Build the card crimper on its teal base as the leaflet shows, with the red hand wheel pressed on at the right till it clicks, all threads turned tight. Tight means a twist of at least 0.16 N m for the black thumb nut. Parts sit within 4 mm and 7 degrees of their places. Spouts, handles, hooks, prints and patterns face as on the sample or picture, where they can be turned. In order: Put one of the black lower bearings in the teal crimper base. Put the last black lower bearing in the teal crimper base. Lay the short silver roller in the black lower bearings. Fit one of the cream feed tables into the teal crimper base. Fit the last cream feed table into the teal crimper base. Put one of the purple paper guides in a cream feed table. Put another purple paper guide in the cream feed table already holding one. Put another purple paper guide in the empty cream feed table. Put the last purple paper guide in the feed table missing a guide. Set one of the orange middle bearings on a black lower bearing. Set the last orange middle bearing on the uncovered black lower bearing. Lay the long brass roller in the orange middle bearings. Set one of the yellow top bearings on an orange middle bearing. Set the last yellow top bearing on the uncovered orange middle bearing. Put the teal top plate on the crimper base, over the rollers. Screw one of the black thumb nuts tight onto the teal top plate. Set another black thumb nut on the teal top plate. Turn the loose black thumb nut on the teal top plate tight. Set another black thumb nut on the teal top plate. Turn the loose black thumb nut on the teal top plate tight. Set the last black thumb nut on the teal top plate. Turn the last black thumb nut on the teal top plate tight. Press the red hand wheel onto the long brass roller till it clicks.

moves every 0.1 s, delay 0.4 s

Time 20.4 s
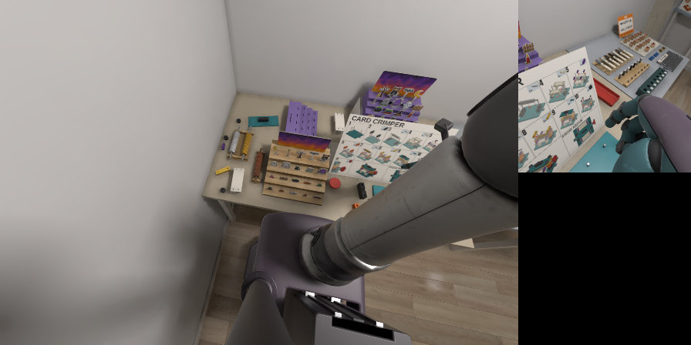C564 R627637323494593537599501514054t515500624i515594625m506543574r490540566l479539560e550525270

R496518503500521499500e468522558
R495523503500524499500e466528564
R495527503500526499500
R495529503500526499500
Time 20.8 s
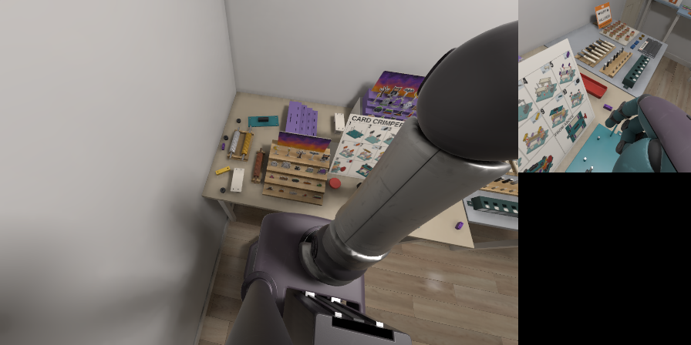C564 R626641323500593537600501498054t515500624i515594625m506543574r490540566l479539560e545527280

R495532502500526500500e480535550
R495534502500526500500e490531541
R495535502500527500500e499527533
R496535503500527499500e508523528
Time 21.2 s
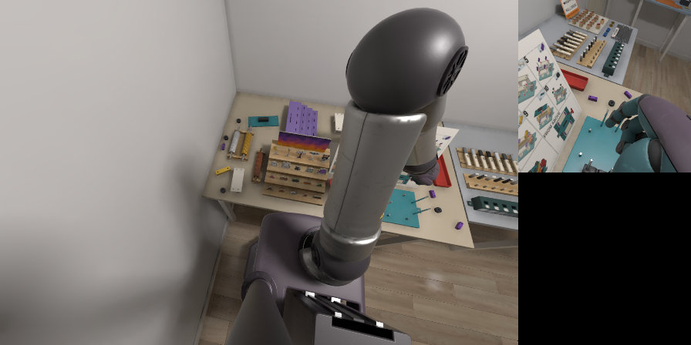C564 R625650324511593535595500470054t515500624i515594625m506543574r490540566l479539560e534537303

R496535503501527499500e516520524
R496535503501527500500e523517521
R496535503501527500500e529516519
R495535503500527500500e534516518
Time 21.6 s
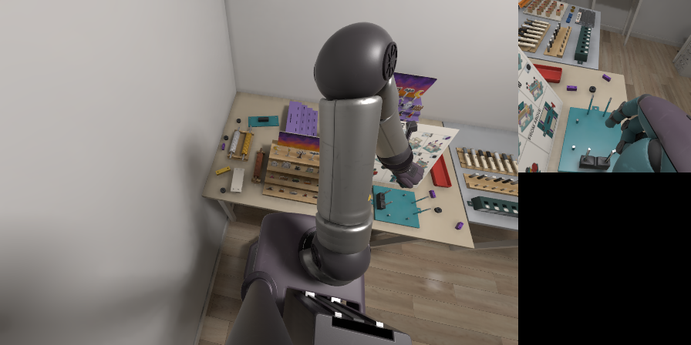C564 R624659325519593532585501448054t515500624i515594625m506543574r490540566l479539560e531545312

R495535503500527500500e538517517
R495535503500527500500e542518515
R495535503500526501500e544521514
R495535503500526501500e546523512
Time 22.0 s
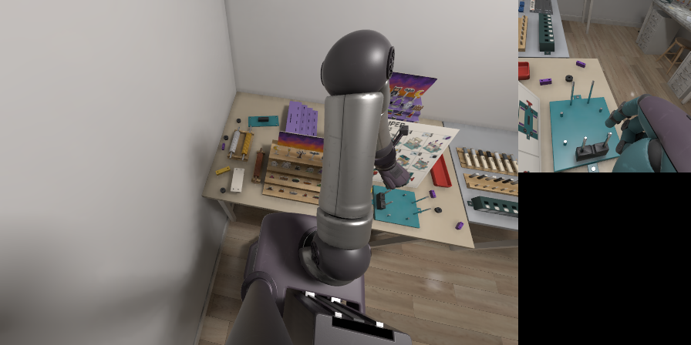C564 R623669326528593525567500426054t515500624i515594625m506543574r490540566l479539560e536551319

R496535503500526501500e548525510
R496535503500527500500e549527509
R496535503500527500500e549530507
R496532503500524500500e547529504
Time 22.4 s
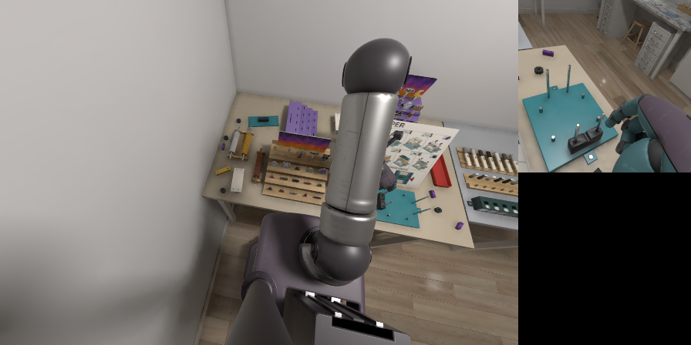C564 R621681327534593516543500410054t515500624i515594625m506543574r490540566l479539560e548556324

R496528503500521500500e542526501
R498519501501515500500e531519499
R499511500
hold
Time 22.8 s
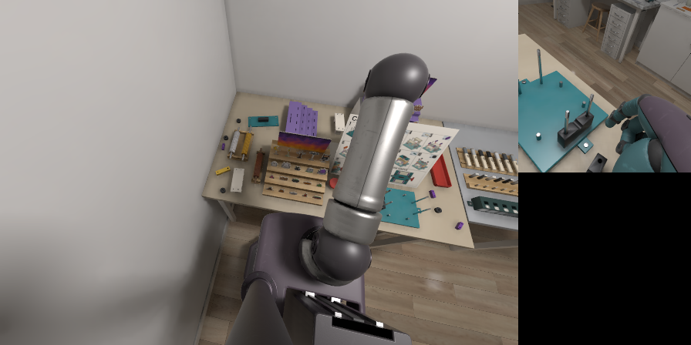C564 R620691328537593506516500401054t515500624i515594625m506543574r490540566l479539560e563564328

R499501499
hold
hold
R500504499t501498500i500501500
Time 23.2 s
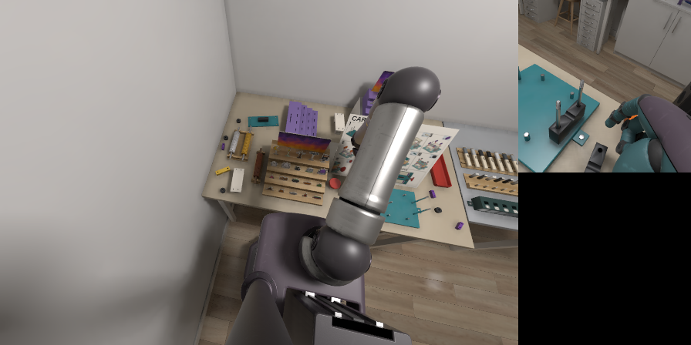C564 R619698328538593500500500400054t515500624i515594625m506543574r490540566l479539560e573571328

R500509499i500502500e508508501
R499519498500501500500t500498500e514516502
R499527498e516523504
R498531498e512527507
R499529498e508526508
R499524499e504521507
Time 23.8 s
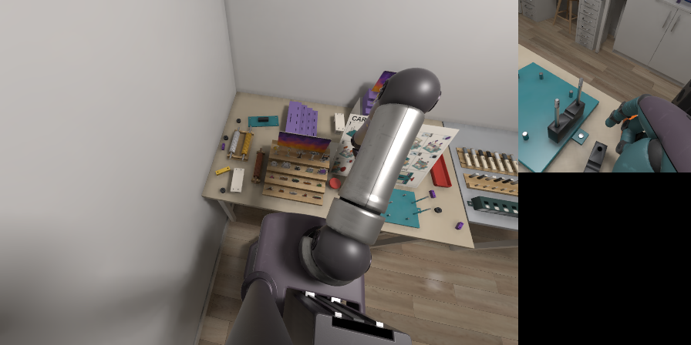C564 R619699328538593500500500400056t515498624i515595625m506543574r490540566l479539560e574572328

R499518498e503517506
Re501511504
R500505499
hold
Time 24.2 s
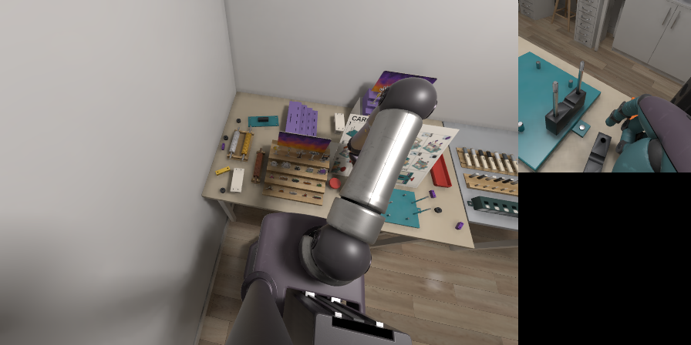C564 R619707328538593500499500400057t515497624i515596625m506543574r490540566l479539560e578579329

hold
hold
Rt500506500i500494500
hold
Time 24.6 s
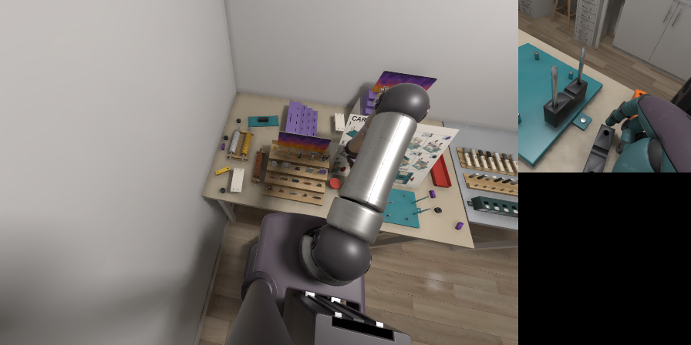C564 R619712328538593500499500400057t515497624i515596625m506543574r490540566l479539560e579583331

Rt500506500i500495500
Rt500506500i500495500
Rt500506500i500494500
Rt500501500i500499500
Rt500507500i500494500r500500499l500500499
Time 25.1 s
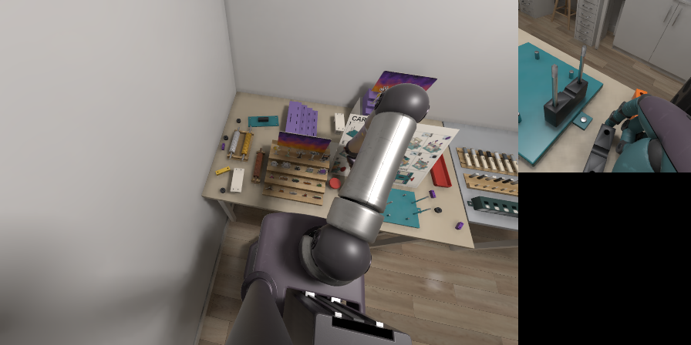C564 R619712328538593500499500400051t515502624i515591625m506543574r490540566l479539560e579583331

Rt501513500i501487500m500500497r500500497l500500498
Rt501518500i501483500l501500497
Rm500500497r500500497
Rt501518499i501482499m500500497r500500497l501501497
Rm500500497r500500497
Rm500500497r500500497l500500498
Rt500518499m500500497r500500497l500500498
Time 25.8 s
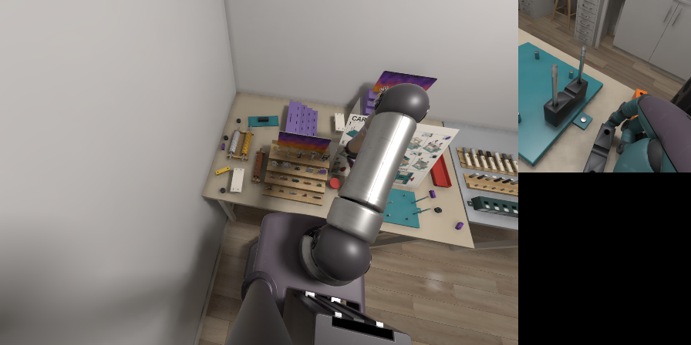C564 R619712328538593500499500400045t515506624i515588625m506543572r490540564l479539558e579583331

hold
R500498499m500500497r500501498l500501498
R500493499
R500484499
R502468498t501518499m500501498r500501499l500501499
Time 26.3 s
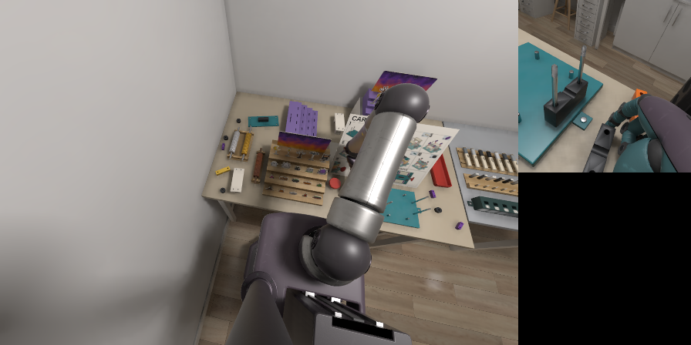C564 R619712328538593500499500400045t515506624i515588625m506543567r490540559l479540554e579583331

R505452497500501500500
R513440494500502500500
R523434491500503500500r499501499l500501499e501452471
R535436486500504500500e505457468
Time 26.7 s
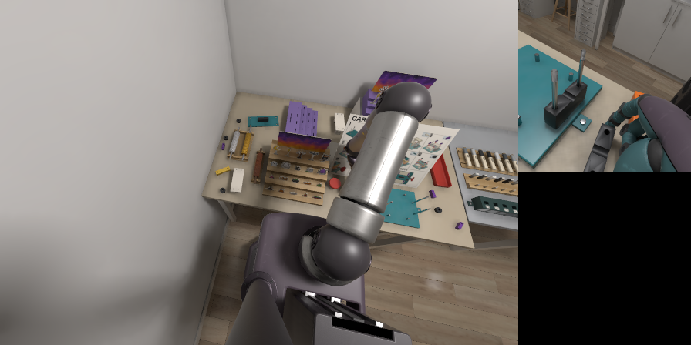C564 R619710328538593500499500400044t515506624i515588625m506543564r490541558l479540552e579582330

R545440483499504500500e509465468
R553448479500505500500e515475469
R560456477500506500500e519484472
R565467475500506500500
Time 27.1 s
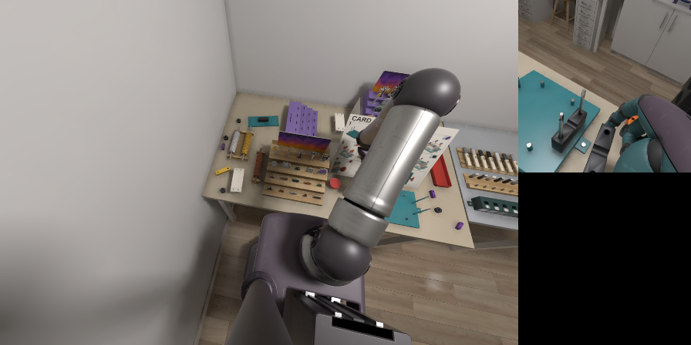C564 R623692327538593500497501400045t515506624i515588625m506544563r490542557l478542551e579569324

R569477474500507500500
R571489473500507500500
R571501473500507500500
R565513474500506500500
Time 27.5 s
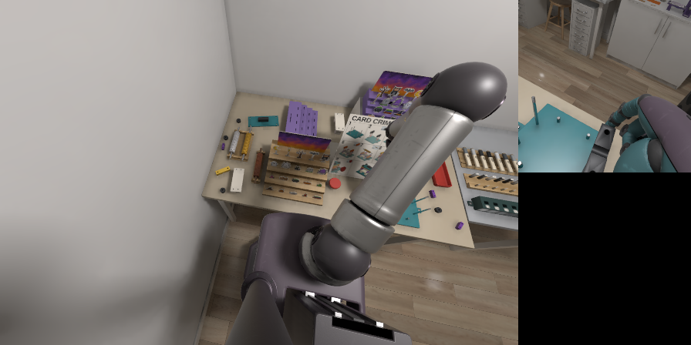C564 R639676321537593497492501400045t515506624i515588625m506544563r490542556l478542551e582559314

R555522478500505500500
R536526485
R519524491e515526504
R507517496
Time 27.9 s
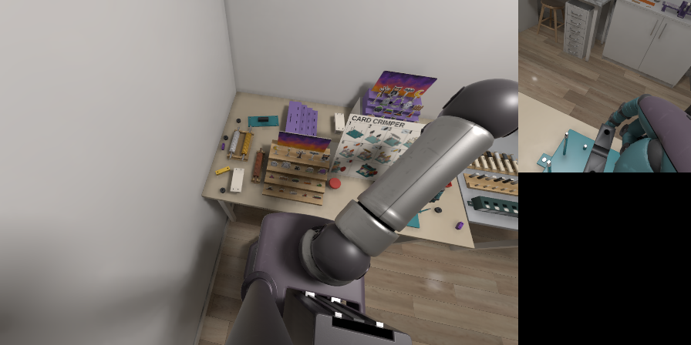C564 R661673313536593494484500401045t515506624i515588625m506544563r490542556l478542551e592562308

hold
R499503499
hold
hold
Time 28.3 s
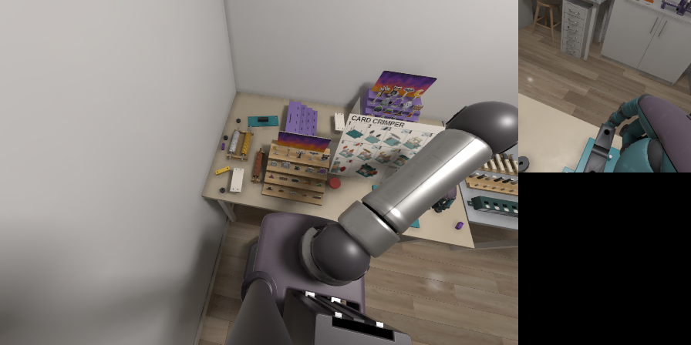C564 R672681308536593493481500402045t515506624i515588625m506544563r490542556l478542551e601572307

hold
hold
hold
R498498499
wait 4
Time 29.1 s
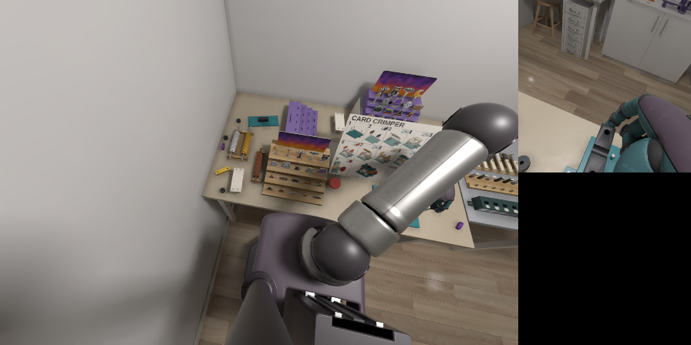C564 R673682308536593493481500402045t515506624i515588625m506544563r490542556l478542551e602574308

R499500499
R499502499
R499504499
R498505498500501499500e504504499
R498506498e506504496
R498506498e507504495
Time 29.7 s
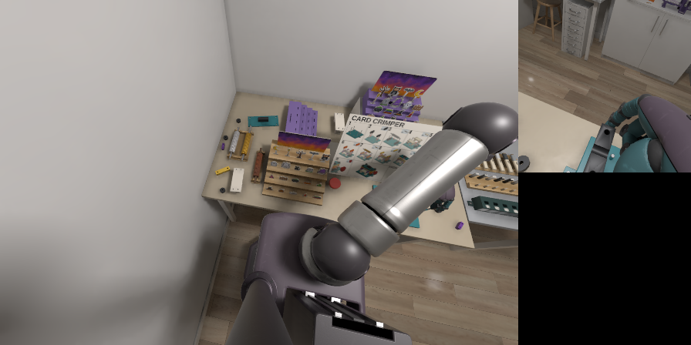C564 R673682308536593493481500402045t515506624i515588625m506544563r490542556l478542551e602574308

R499506498500500500500e507505495
R499506499
R499506500
R499506499
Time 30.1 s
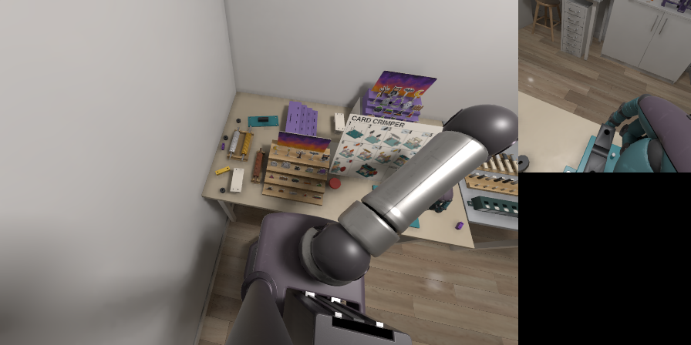C564 R672684308537593493480500402045t515506624i515588625m506544563r490542556l478542551e603575307

R499506499
R499505499
R499505499t502518499m500501500r500501499
R499506500
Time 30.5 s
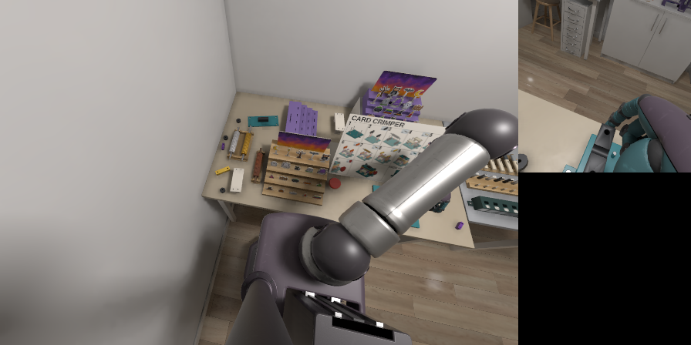C564 R672686308536593493480500402045t515506624i515588625m506544563r490542556l478542551e604576306

hold
R499503499
hold
hold
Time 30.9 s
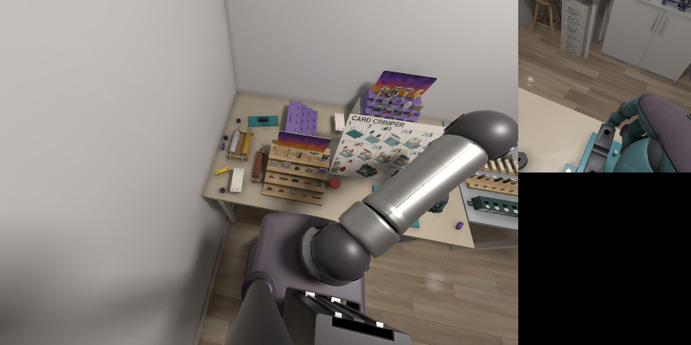C564 R672688307536593493480500402045t515506624i515588625m506545563r490542556l478542551e605578306

hold
hold
R499504499
R499509499
R499518500
